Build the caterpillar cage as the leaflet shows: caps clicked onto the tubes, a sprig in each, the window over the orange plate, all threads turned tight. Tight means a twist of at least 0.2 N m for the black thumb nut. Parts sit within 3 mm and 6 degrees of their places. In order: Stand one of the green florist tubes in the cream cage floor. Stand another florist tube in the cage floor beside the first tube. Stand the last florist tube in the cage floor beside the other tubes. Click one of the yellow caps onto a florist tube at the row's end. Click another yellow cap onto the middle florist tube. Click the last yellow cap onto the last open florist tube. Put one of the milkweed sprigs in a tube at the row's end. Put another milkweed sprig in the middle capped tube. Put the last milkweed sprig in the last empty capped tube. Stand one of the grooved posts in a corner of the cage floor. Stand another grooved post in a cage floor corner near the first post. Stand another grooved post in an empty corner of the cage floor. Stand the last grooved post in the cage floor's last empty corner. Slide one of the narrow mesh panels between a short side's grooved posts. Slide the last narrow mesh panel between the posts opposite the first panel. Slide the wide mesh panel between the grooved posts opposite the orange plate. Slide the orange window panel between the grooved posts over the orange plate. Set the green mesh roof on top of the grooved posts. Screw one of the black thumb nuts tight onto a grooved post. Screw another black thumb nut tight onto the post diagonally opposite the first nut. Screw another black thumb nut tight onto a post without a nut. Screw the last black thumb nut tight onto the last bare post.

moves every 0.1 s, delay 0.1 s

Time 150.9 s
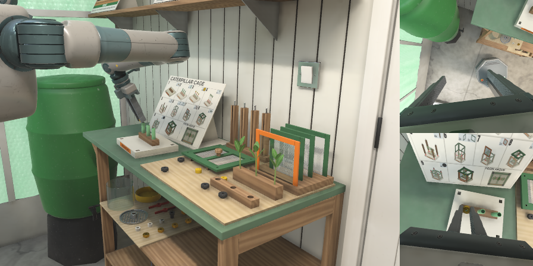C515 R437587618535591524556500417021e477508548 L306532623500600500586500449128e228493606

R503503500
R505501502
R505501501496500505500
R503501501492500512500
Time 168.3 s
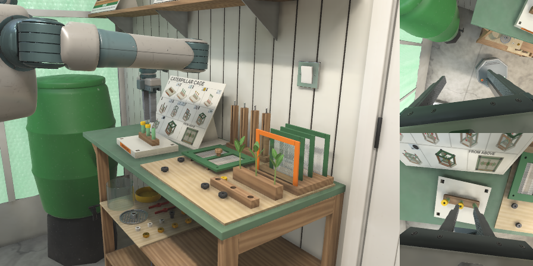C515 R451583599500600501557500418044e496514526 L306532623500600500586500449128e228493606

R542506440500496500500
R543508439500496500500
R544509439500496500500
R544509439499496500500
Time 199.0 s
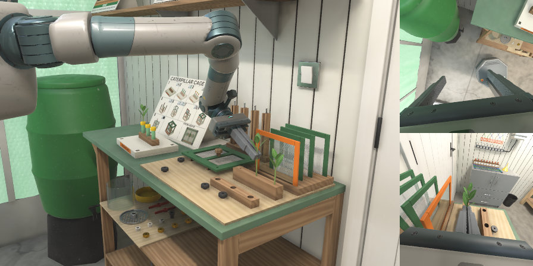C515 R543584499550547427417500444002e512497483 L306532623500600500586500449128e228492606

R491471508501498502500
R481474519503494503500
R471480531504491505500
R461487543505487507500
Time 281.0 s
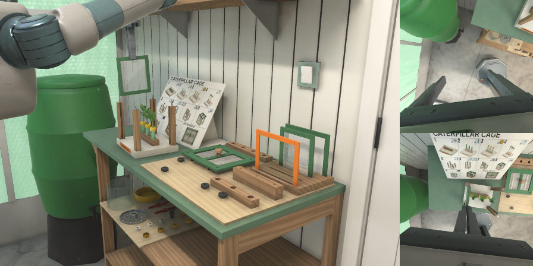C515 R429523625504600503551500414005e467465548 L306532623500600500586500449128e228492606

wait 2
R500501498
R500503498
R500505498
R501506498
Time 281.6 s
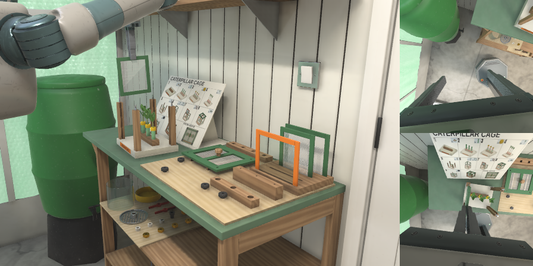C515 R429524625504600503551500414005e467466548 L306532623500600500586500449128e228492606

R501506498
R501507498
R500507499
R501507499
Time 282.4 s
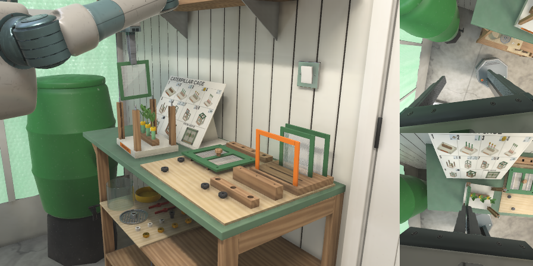C515 R429528625504600503551500414005e468468548 L306532623500600500586500449128e228492606

R499505497
R498504496
R499505497
R500506498
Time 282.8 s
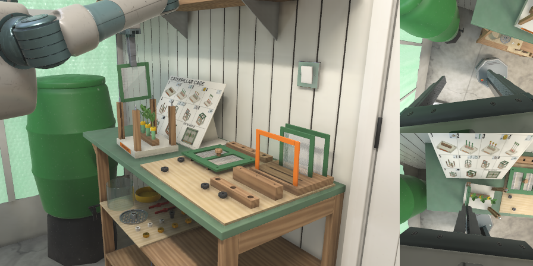C515 R429530625504600503551500414005e469469549 L306532623500600500586500449128e228492606

R501506499
R501505499
hold
hold
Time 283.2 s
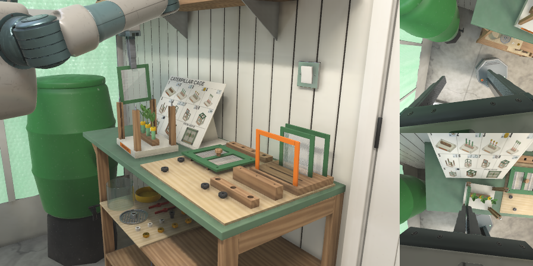C515 R429532625504600503551500414005e469470549 L306532623500600500586500449128e228492606

hold
hold
R503507500499500502500
R505516501498500503500
R506526502497500504500
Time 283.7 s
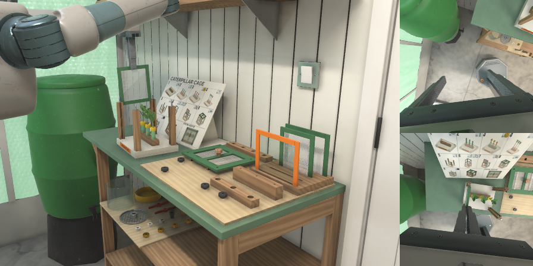C515 R429534625504600502551500414005e469472549 L306532623500600500586500449128e228492606

R505531502498500503500
R503534501
R501534499e502518504
R500534498
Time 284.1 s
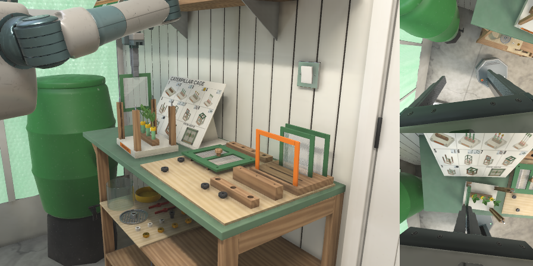C515 R431544626500600500551500414005e471479550 L306532623500600500586500449128e228492606

R500534498
R500535498
R501535498
R501535499
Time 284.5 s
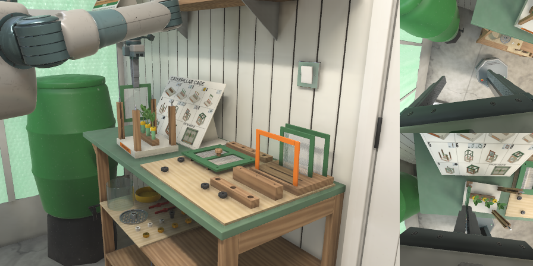C515 R431555626500600500551500414005e472484551 L306532623500600500586500449128e228492606

R501534498
R500531498
R500527498
R500517498
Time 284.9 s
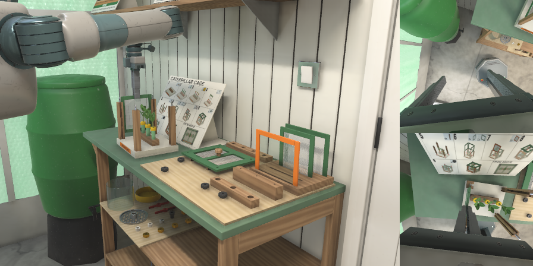C515 R431566626500600500551500414005e472491552 L306532623500600500586500449128e228492606

R500509499
R500502499
hold
hold
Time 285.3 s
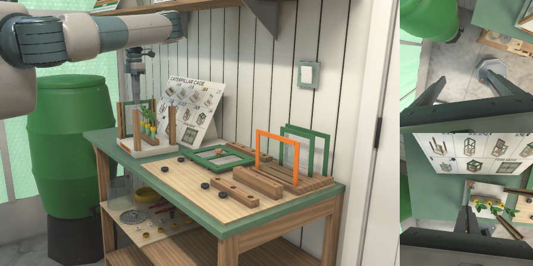C515 R431570626500600500551500414005e472492552 L306532623500600500586500449128e228492606

R500499498500500500521
hold
hold
hold
hold
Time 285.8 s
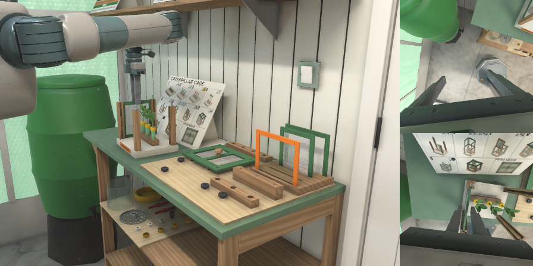C515 R431570626500600500551500414026e472492552 L306532623500600500586500449128e228492606

hold
R501488498
R502478498
R507469494501502500500
R514469488501504500500
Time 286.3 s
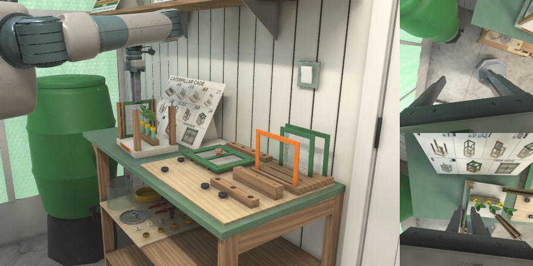C515 R431565626500600500551500414026e473489551 L306532623500600500586500449128e228492606

R527474477501508500500
R539480468501512500500e531486468
R550487460501515500500e538488459
R556492456501517500500
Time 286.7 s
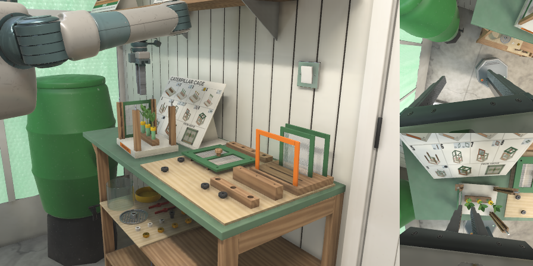C515 R442558618501600502541501409026e482484541 L306532623500600500586500449128e228492606

R558495454501517500500
R559497454501517500500
R559498454501517500500
R559498454501518500500
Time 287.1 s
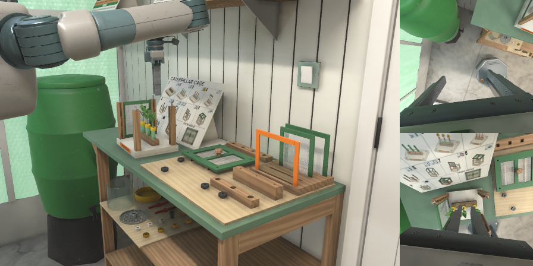C515 R461557604501600503523503403026e496483524 L306532623500600500586500449128e228492605

R559499453501518500500e529502445
R560499453501518500500e526502444
R560500453501518500500e523504444
R560501454501518500500e520505444
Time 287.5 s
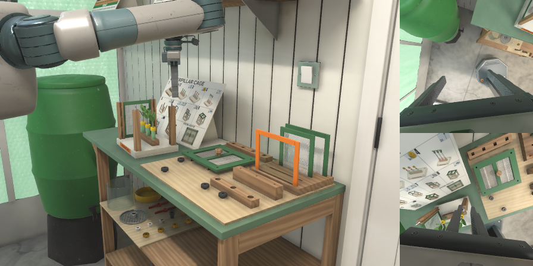C515 R480557589502600505502504400026e505484505 L306532623500600500586500449128e228492605

R560501454501518500500e517507445
R560502454501518500500e514507447
R559503454501517500500e511507450
R559504454501518500500
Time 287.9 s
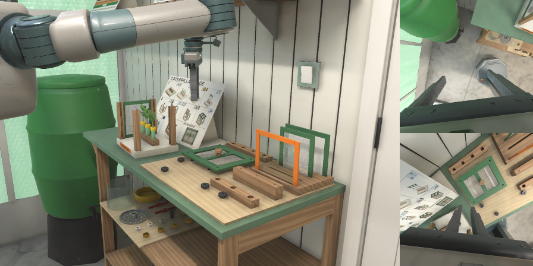C515 R500557575502600506482506402026e510486486 L306532623500600500586500449128e228492605

R559505454501518500500
R560505455501518500500
R560505455500518500500
R560505455500518500500
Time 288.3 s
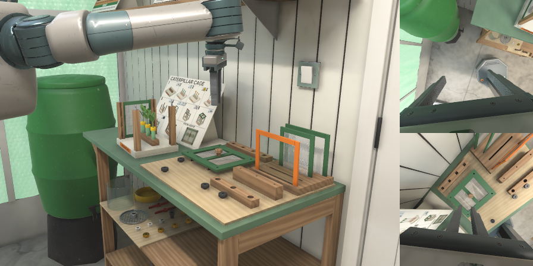C515 R519559561503600506463507407026e512490471 L306532623500600500586500449128e228492606

R560505455500518500500
R560506455500518500500e499506470
R560505455500518500500e499504476
R560504455500519500500
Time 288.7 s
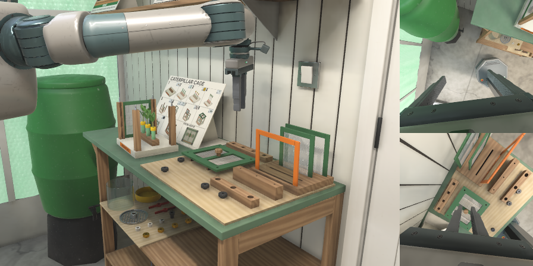C515 R539561547503600506445507417026e512492461 L306532623500600500586500449128e228492606

R559503455500519500500
R560502456499519500500
R558501457499518500500
R556501459499517501500
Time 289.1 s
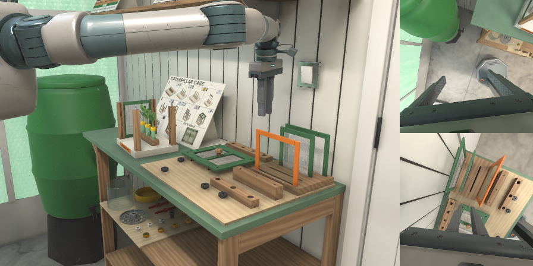C515 R558562533503600505429506430026e512494456 L306531622500600500586500449128e228492606

R550503464499515501500
R542505470498513500500
R531510478498510500500
R522512485499507499500
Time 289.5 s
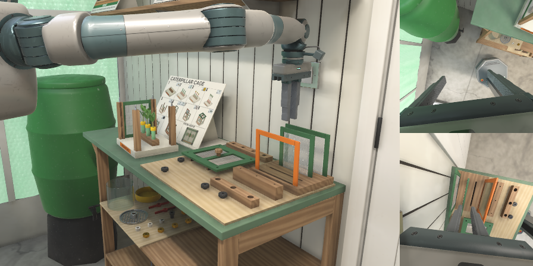C515 R573564522502600503419503442026e512495459 L307531622500600500586500449128e228492606

R512510492
hold
hold
R499499499
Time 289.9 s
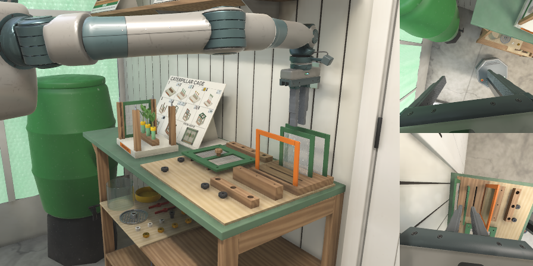C515 R577567520503600502417504445026e513496460 L307531623500600500586500449128e228492606

hold
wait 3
R498498501
hold
hold
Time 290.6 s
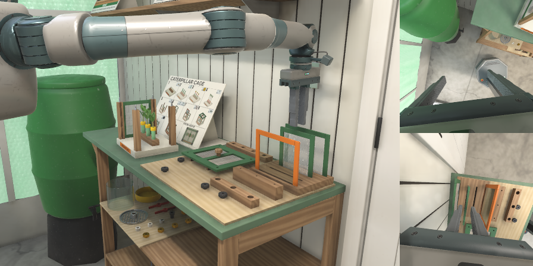C515 R576567520503600502417504445026e513496460 L307531622500600500586500449128e228492606

R498499500
Re500495504
hold
hold
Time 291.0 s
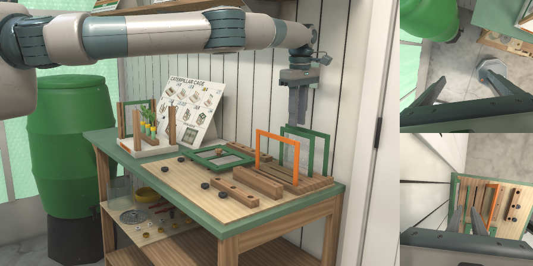C515 R576567521503600502417504444026e513495460 L307532622500600500586500449128e228492606

R499506499
R500515498
R500521498
R500521499
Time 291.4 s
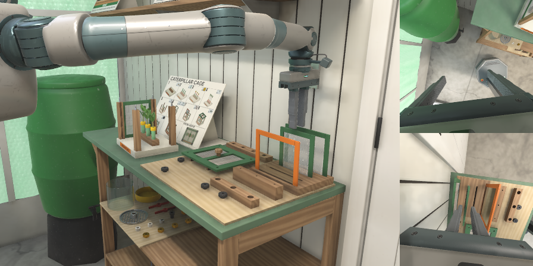C515 R576571520503600502417504445026e513496460 L306531623500600500586500449128e228493606

R500515500
hold
R499501500500500500500
R498499499500500500474
